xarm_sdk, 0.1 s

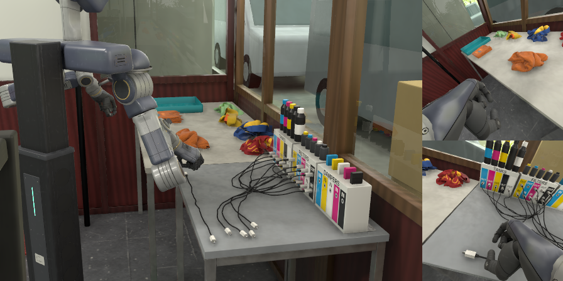R 419 -185 49, 31 23 -92, 59 -81 0, 7, tips 17 31 107, 18 63 108, 6 43 74, -10 40 66, -21 39 60. L 451 267 195, 11 -23 -97, -91 -42 0, 7, tips 18 -31 106, 18 -63 108, 7 -44 74, -10 -40 66, -21 -40 59. Base. Camera -1058 -1282 692, 80 54 -28, 56 -83 0
right.set_servo_cartesian([418.8, -184.5, 48.9, -179.7, -22.7, 36.2])
right.set_gripper_position(65)
right.move_thumb(17.4, 30.9, 106.6)
right.move_index(18.2, 63.0, 107.5)
right.move_middle(6.5, 43.5, 74.0)
right.move_ring(-10.1, 39.9, 66.3)
right.move_little(-21.0, 38.8, 59.6)
left.set_servo_cartesian([451.5, 266.7, 194.5, -179.9, -14.9, -65.3])
left.set_gripper_position(64)
left.move_thumb(17.7, -31.3, 106.1)
left.move_index(17.8, -63.3, 107.7)
left.move_middle(6.7, -43.8, 74.0)
left.move_ring(-10.2, -40.0, 66.1)
left.move_little(-21.0, -39.5, 59.1)
base.move(0.0, 0.0, 0.0)

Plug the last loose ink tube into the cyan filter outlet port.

right.set_servo_cartesian([417.2, -173.2, 37.0, -179.8, -22.2, 44.1])
right.set_gripper_position(68)
right.move_thumb(18.2, 30.2, 106.6)
right.move_index(18.1, 63.2, 107.9)
right.move_middle(5.7, 43.4, 73.8)
right.move_ring(-10.2, 40.0, 65.5)
right.move_little(-21.1, 39.2, 59.3)
left.set_servo_cartesian([451.4, 266.9, 194.5, -179.9, -15.0, -65.3])
left.set_gripper_position(61)
left.move_thumb(17.6, -30.8, 106.0)
left.move_index(18.2, -63.5, 108.3)
left.move_middle(6.6, -43.5, 73.2)
left.move_ring(-10.2, -40.0, 66.0)
left.move_little(-21.5, -39.6, 58.6)
base.move(0.1, -0.1, 0.0)
